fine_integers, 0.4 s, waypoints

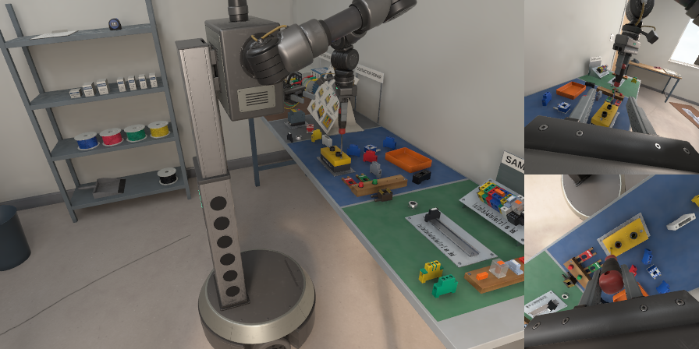R 398 -55 233, 0 0 -100, 30 95 0, 32. L 350 186 242, 34 -94 -6, -94 -34 0, 54. Base. Camera -192 -1201 698, 19 86 -48, 96 -26 -8
39751,-5455,23345,4801,31027,47,3237,35019,18625,24222,15040,-10631,14249,5401,0,0,0

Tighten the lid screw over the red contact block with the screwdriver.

39791,-5584,23129,18964,25012,-20,31,35074,18618,24227,15031,-10643,14244,5401,1,0,2
